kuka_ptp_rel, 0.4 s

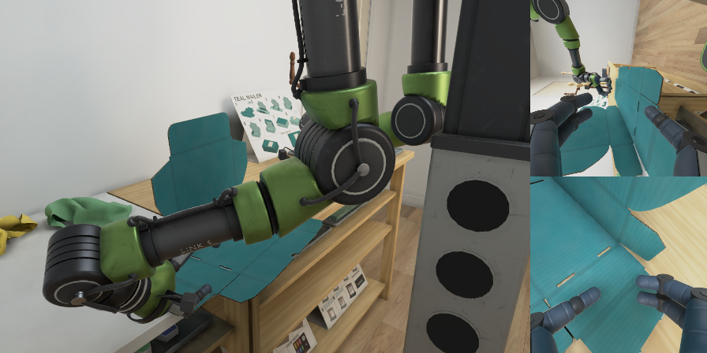R joints 20 -14 99 36 -107 0, 398 -191 48, 48 40 -78, 81 -53 23, 42, tips 0 -30 130, 12 29 131, -12 29 131. L joints 51 -17 95 26 -107 -137, 252 211 87, 5 -98 -19, -1 19 -98, 70, tips 0 44 144, 12 -43 145, -12 -43 145. Torso joints 757. Base. Camera -161 576 436, 58 -75 -32, -79 -61 -1

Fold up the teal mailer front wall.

R: PTP_REL {A1 -7.01, A2 -0.17, A3 0.78, A4 -5.08, A5 2.73, A6 -8.79}
R: GRIP(42.5)
L: PTP_REL {A1 5.96, A2 -2.54, A3 -0.39, A4 -4.23, A5 0.42, A6 -7.94}
L: GRIP(69.8)
